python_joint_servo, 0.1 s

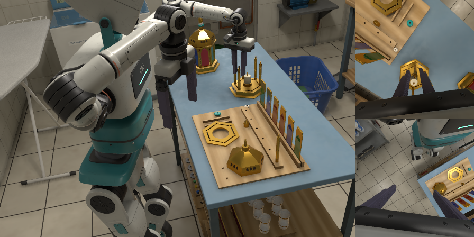R joints 155 48 -116 111 -43 100 -104, 320 -220 402, 0 0 -100, 32 95 0, 128. L joints 112 75 -118 91 -85 83 -100, 436 484 130, 0 0 -100, -92 40 0, 30. Torso joints 391. Base. Camera 534 -1049 982, -21 79 -58, 98 19 -10
right.servo_j([2.713, 0.832, -2.029, 1.931, -0.745, 1.749, -1.815])
right.gripper.move(0.128)
left.servo_j([1.954, 1.315, -2.059, 1.588, -1.476, 1.455, -1.739])
left.gripper.move(0.030)
torso.move(0.391)
base.move(0.000, 0.000, 0.000)

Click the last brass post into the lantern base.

left.servo_j([1.975, 1.317, -2.040, 1.588, -1.472, 1.495, -1.739])
